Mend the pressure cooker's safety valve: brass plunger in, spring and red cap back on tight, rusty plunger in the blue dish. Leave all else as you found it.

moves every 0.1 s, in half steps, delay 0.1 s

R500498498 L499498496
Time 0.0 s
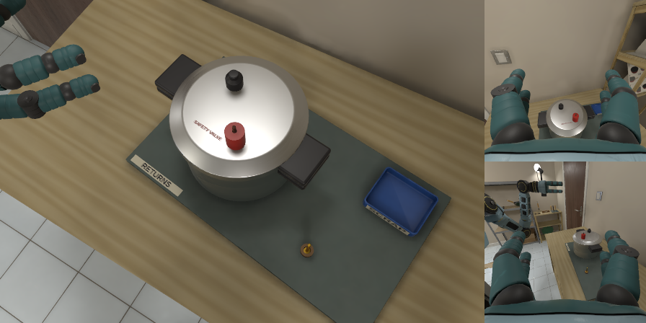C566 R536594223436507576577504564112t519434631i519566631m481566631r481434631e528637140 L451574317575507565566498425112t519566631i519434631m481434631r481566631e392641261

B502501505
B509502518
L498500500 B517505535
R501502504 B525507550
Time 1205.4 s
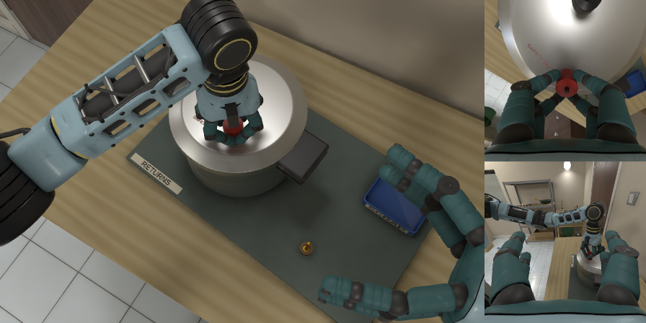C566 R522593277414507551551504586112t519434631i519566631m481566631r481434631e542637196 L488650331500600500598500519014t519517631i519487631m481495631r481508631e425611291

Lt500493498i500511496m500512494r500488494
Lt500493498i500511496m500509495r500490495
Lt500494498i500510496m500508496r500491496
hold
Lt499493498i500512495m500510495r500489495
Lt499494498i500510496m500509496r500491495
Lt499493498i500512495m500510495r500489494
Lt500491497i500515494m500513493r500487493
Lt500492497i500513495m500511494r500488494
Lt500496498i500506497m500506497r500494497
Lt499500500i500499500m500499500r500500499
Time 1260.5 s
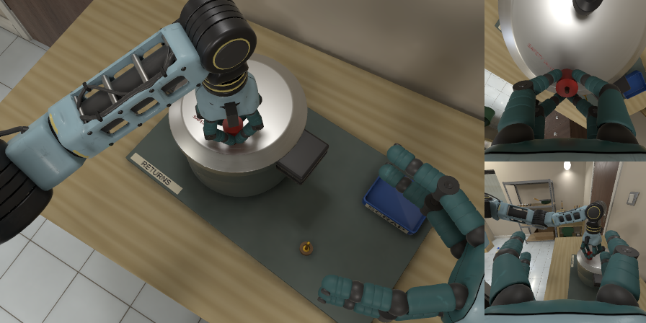C566 R522594277414507551551504586112t519434631i519566631m481566631r481434631e542637195 L488650331500600500598500520011t519516631i519489631m481498630r481505630e424611292

Lt500492497i500513494m500508496r500491495
Li500515493m500510494r500489494
Lt500491496i500516492m500512493r500487493
Lt500490496i500517492m500513493r500486493
hold
Lt499492497i500514494m500510495r500488494
Lt499493498i500512495m500508496r500490495
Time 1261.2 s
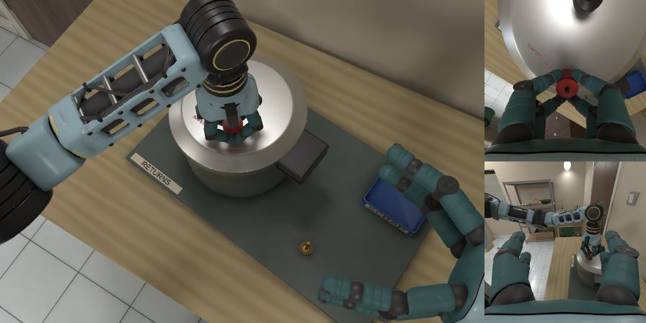C566 R522593277414507551551504586112t519434631i519566631m481566631r481434631e542637195 L488650331500600500598500520011t519516630i519489631m481499629r481505630e424611292

Lt499491497i500515494m500511494r500487493
Lt500492498i500513495m500509495r500489495
Lt500496499i500507498m500505498r500494498
Lt500500499i500500499m500501500r500500499
Lt500502500i500498500m500498500r500502500
Lt500504500i500496500m500496500r500504500
Li500497500
Lm500496500r500504500
Lt500499500m500497500
Lt500496500r500503500
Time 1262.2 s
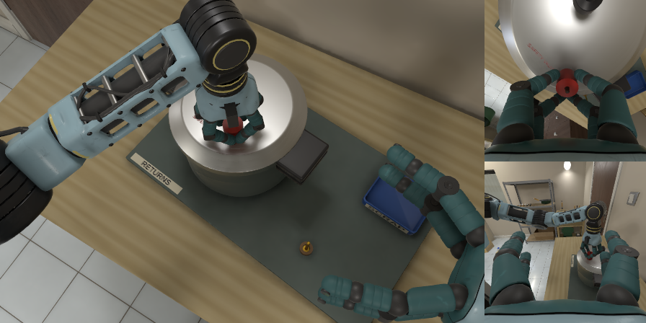C566 R522593277414507551551504586112t519434631i519566631m481566631r481434631e542637195 L488649331500600500598500520019t519520631i519484631m481494629r481510630e424611292

Lt500496500
hold
Lt500498499r500501500
Lt500497499r500500501
Lt499501500i500505500m500501501r500498501
Lm500501502
Lm500502501r500497500
Li500499500m500502501r500496500
Lt500501500r500495500
Lr500495500
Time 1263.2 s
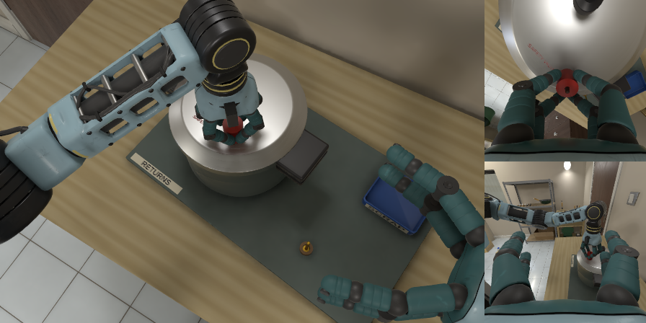C566 R522593277414507551551504586112t519434631i519566631m481566631r481434631e542637195 L488649331500600500598500520017t518519631i519486631m481494632r481509632e424611292

Lt500498499i500505498m500504498r500496498
Lt500493498i500512496m500511495r500490495
Lt500489497i500518493m500517491r500484491
Lt500493498i500512495m500512494r500487494
Lt500493498i500512495r500489495
Lt500492497i500513494m500510494r500489494
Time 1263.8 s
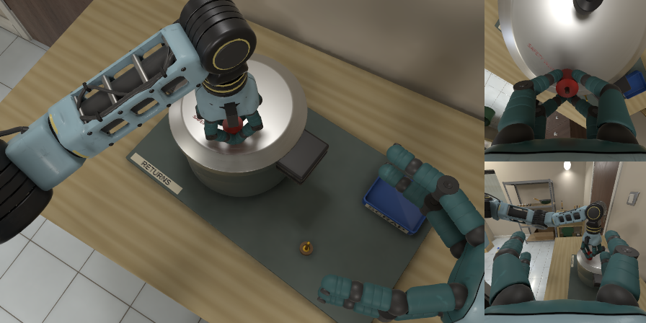C566 R522593277414507551551504586112t519434631i519566631m481566631r481434631e542637195 L488650331500600500598500520011t519516630i519489631m481499629r481506630e424611292

Lt500493498i500513495m500510495r500489495
Lt500492497i500514494m500511494r500488494
Lt500491497i500516493m500513493r500486493
Lt500490497i500517492m500514492r500485492
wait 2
Lt499493497i500513494m500510494r500489494
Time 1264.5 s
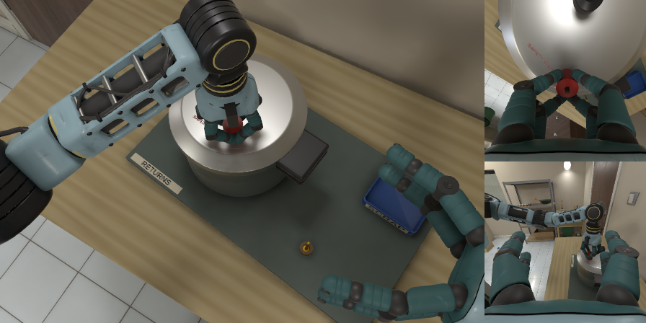C566 R522593277414507551551504586112t519434631i519566631m481566631r481434631e542637195 L488650331500600500598500520012t519516630i519489631m481499629r481506630e424611292

Lt500498499i500504498m500504498r500496498
Lt500501500i500499500m500499500r500501500
Lt500503500i500497500m500497500r500503500
Lt500504500i500497500m500496500r500504500
hold
Li500498500m500496500r500504500
Lt500498500
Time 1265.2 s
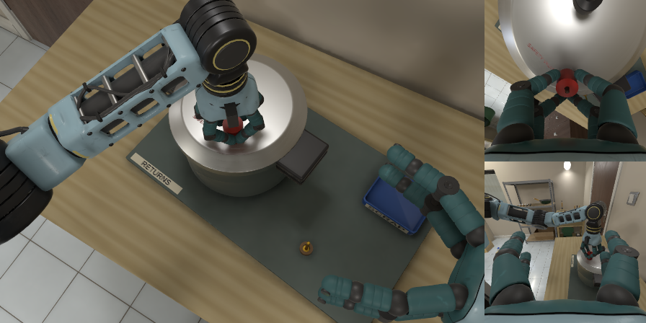C566 R522593277414507551551504586112t519434631i519566631m481566631r481434631e542637195 L488649331500600500598500520020t519521630i519485631m481495629r481510630e424611292

Lt500495500r500503501
Lr500502501
hold
Lt500498500
Lt499501501i500505500m500501502r500497501
Lr500496501
Lm500502501r500495500
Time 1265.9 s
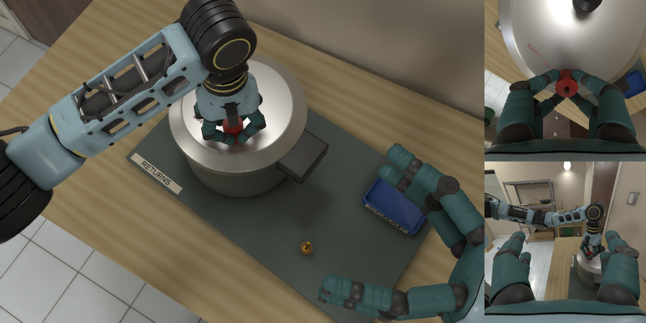C566 R522593277414507551551504586112t519434631i519566631m481566631r481434631e542637195 L488649331500600500598500520016t519518631i519486631m481494630r481511631e424611292

Lt500501500i500499500r500494500
Lt500495499i500506498m500505498r500493497
Lt500490496i500513494m500511494r500487493
Lt500487495i500519492m500517491r500482490
Lt500492497i500512495m500511494r500488494
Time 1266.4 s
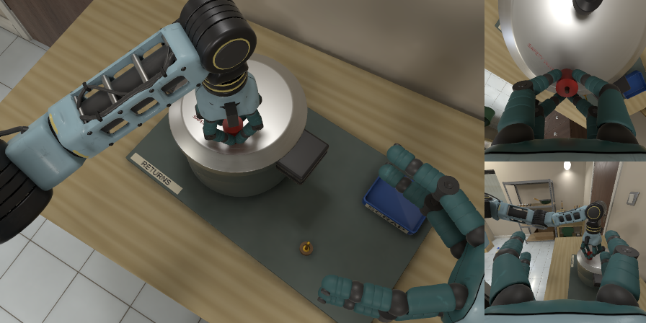C566 R522594277414507551551504586112t519434631i519566631m481566631r481434631e542637195 L488650331500600500598500520011t519516631i519488631m481496630r481507631e424611292

Li500513494m500507496
Li500511495m500507496
Lt500492497i500513494m500509495r500489494
Lt499493498i500511495m500507496r500491495
Li500512495m500508496r500490495
Lt499491497i500515494m500511495r500488494
Lt500490496i500516492m500512493r500486492
Lt500495499i500508497m500506497r500493497
Lt500501500i500499500m500499500r500500499
Lt500502500i500497500m500497500r500502500
Lt500504500i500496500m500495500r500504500
hold
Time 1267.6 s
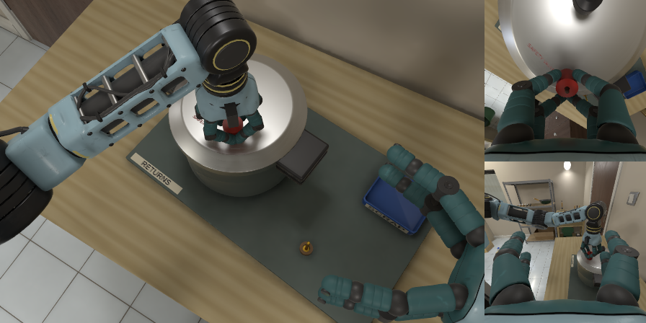C566 R522593277414507551551504586112t519434631i519566631m481566631r481434631e542637195 L488650331500600500598500520016t519518631i519486631m481497629r481507630e424611292

Lr500503500
Lm500498500r500503500
Lt500497500r500502500
Lt500496500
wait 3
Lt499500500i500504500m500500502r500499501
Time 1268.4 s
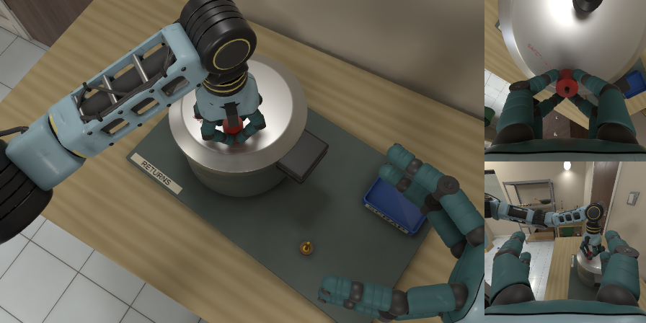C566 R522593277414507551551504586112t519434631i519566631m481566631r481434631e542637195 L488649331500600500598500520015t518518631i519487631m481493631r481510631e424611292

hold
Li500504500m500501502r500498501
Li500499500m500503501r500497501
Li500499500r500496500
Lr500495500
Lt500496499i500505499m500505498r500495498
Lt500492497i500512495m500512493r500489494
Lt500488495i500518492m500518489r500483490
Lt500492497i500512495m500512493r500488493
Li500512495m500508496r500491495
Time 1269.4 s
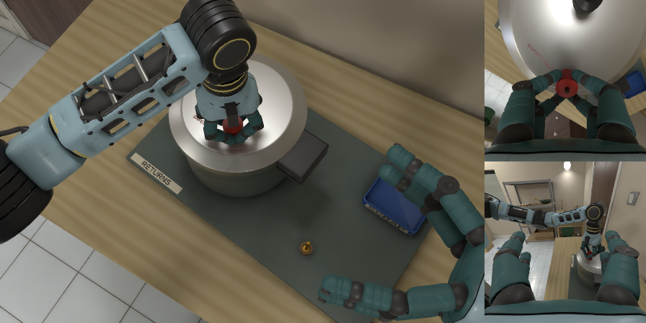C566 R522594277414507551551504586112t519434631i519566631m481566631r481434631e542637195 L488650331500600500598500520011t519516630i519489630m481499629r481505630e424611292

Li500510496m500508496r500491496
Li500511496m500509496r500490496
L498498500t500492497i500513494m500511494r500489494
Lt500490496i500515493m500512493r500487493
Lt500492497i500513494m500510494r500489494
Lt499490497i500516493m500513493r500486493
hold
Lt500493498i500512495m500510495r500490495
Lt500498499i500504499m500503498r500496498
Lt500501500i500499500m500499500r500501500
Lt500503500i500497500m500497500r500503500
Lt500503500i500497500m500496500r500504500
hold
Lm500497500r500503500
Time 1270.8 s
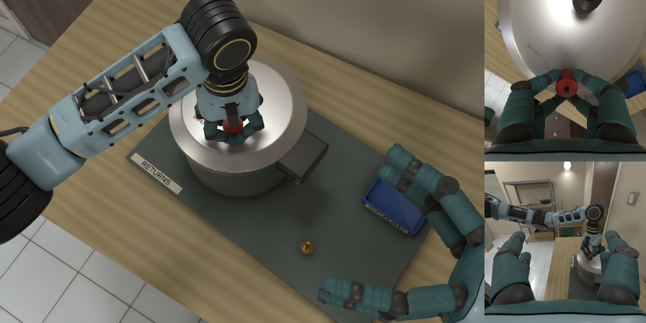C566 R522593277414507551551504586112t519434631i519566631m481566631r481434631e542637195 L488650331500600500598500520018t519519631i519485631m481496629r481508630e424611292

Lt500498500r500503500
Lt500496500m500498500
hold
Lm500499500r500501500
Lt500498499r500499500
Lt499501500i500504500m500500502r500499501
hold
Li500504500m500501501r500498501
Li500499500m500501501r500497501
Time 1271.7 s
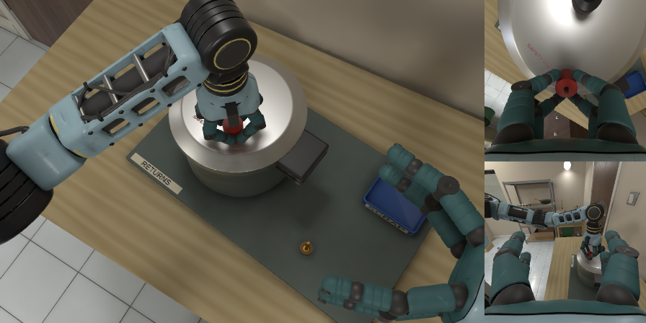C566 R522593277414507551551504586112t519434631i519566631m481566631r481434631e542637195 L488649331500600500598500520015t518518631i519486631m481495630r481510631e424611292

Lr500496501
Lr500495500
Lt500498500i500505499m500503499r500496498
Lt500494498i500512496m500510495r500490495
Lt500490496i500518493m500516491r500484491
Li500515493m500514492r500485492
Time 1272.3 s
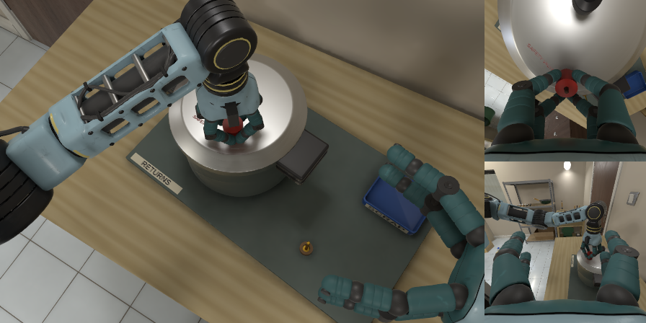C566 R522593277414507551551504586112t519434631i519566631m481566631r481434631e542637195 L488650331500600500598500520012t518516630i519488631m481498630r481506630e424611292

Lt500493498i500512495m500508496r500491496
Lt500492497i500513494m500510494r500489494
Lt500491497i500515493m500512493r500487493
Lm500513493
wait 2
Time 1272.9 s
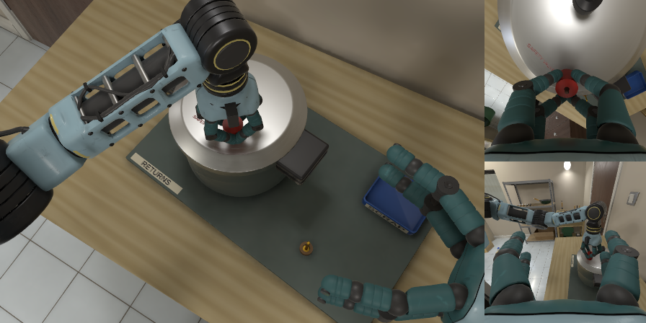C566 R522593277414507551551504586112t519434631i519566631m481566631r481434631e542637195 L488650331500600500598500520011t519515630i519489630m481499629r481505630e424611292

hold
Lt500493498i500512495m500509495r500489495
Lt500498499i500504498m500503498r500496498
Lt500501500i500499500m500499500r500501500
Lt500503500i500497500m500497500r500504500
Lt500503500i500497500m500496500r500504500
Lm500497500
hold
Lt500498500m500498500r500503500
Lt500496500m500498500
Lr500501500
hold
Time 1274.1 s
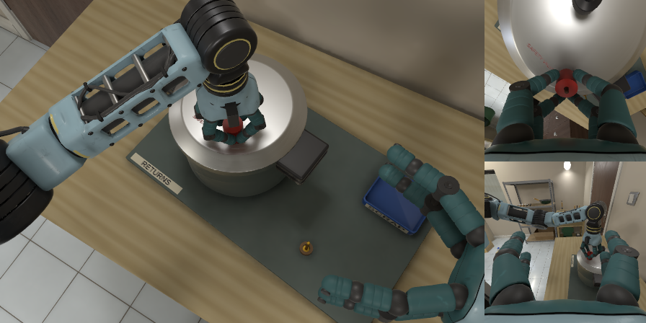C566 R522593277414507551551504586112t519434631i519566631m481566631r481434631e542637195 L488650331500600500598500520016t519516630i519484631m481494629r481510630e424611292

hold
Lt499501500i500504500m500500502r500498501
hold
Li500504500m500501502r500498501
Lt500501500i500499500m500501501r500496500
Lr500495500
Li500501500r500496500
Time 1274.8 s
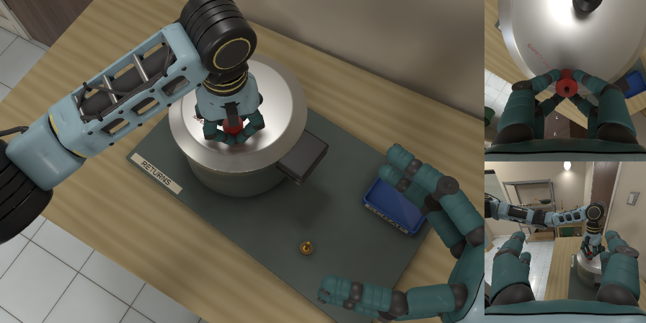C566 R522593277414507551551504586112t519434631i519566631m481566631r481434631e542637195 L488649331500600500598500520016t519518631i519486631m481494631r481508632e424611292

Lt500496499i500509497m500507497r500493497
Lt500492497i500515494m500514493r500487493
Lt500489496i500519492m500518490r500482490
Lt500492497i500514494m500513493r500487493
Lt500491497i500515493m500512493r500487493
Li500516493m500513493r500486493
hold
Lr500486492
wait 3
Lt500496499i500508497m500507497r500493497
Lt499500500i500499500m500501500r500500501
Lt500502500i500498500m500498500r500502500
Lt500503500i500497500m500496500r500504500
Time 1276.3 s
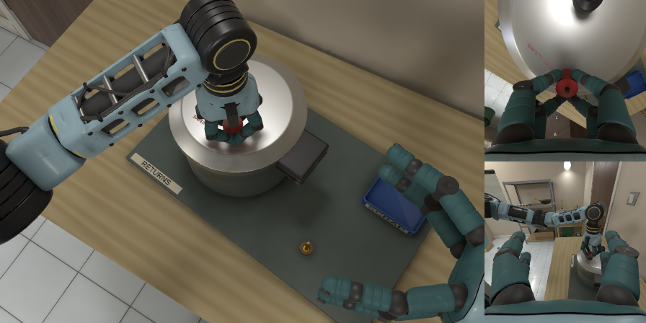C566 R522593277414507551551504586112t519434631i519566631m481566631r481434631e542637196 L488650331500600500598500520013t519517630i519487631m481499630r481506630e424611292

hold
Lt500502500m500497500r500503500
Lt500500499m500497500r500503500
Lt500496500m500497500
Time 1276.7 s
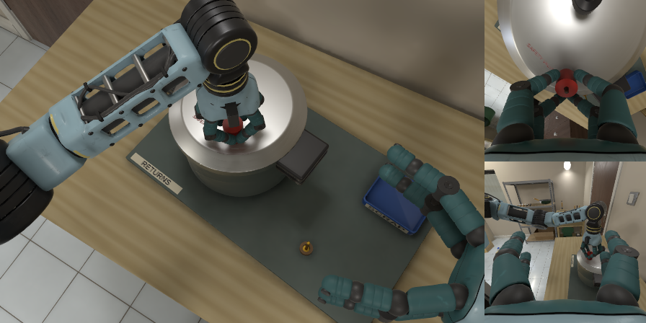C566 R522593277414507551551504586112t519434631i519566631m481566631r481434631e542637196 L488650331500600500598500520018t519519630i519485631m481495630r481510630e424611292

Lt500495500
hold
Lm500499500
Lt500498499m500501500r500499500
Lt500502501i500504500m500501502r500498501
hold
Li500499500m500502501r500497501
Li500499500r500496500
